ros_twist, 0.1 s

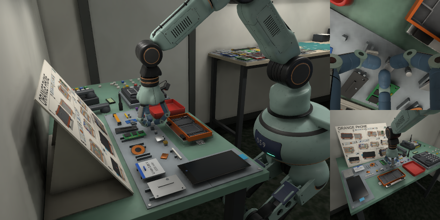R 500 -77 19, 0 -7 -100, 0 100 -7, 15, tips 0 -15 132, 14 8 132, -14 7 132. Base. Camera 739 673 394, -34 -86 -38, -92 38 -4

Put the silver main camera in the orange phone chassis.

twist: {linear: {x: -0.112, y: -0.010, z: 0.078}, angular: {x: -0.03, y: -0.39, z: 0.00}}
gripper: {position: 0.014}
thumb: {thumb_x: 0.000, thumb_y: 0.000, thumb_z: 0.000}
index: {index_x: 0.000, index_y: 0.000, index_z: 0.000}
middle: {middle_x: 0.000, middle_y: 0.000, middle_z: 0.000}
cmd_vel: {linear: {x: 0.000, y: 0.000}, angular: {z: 0.00}}
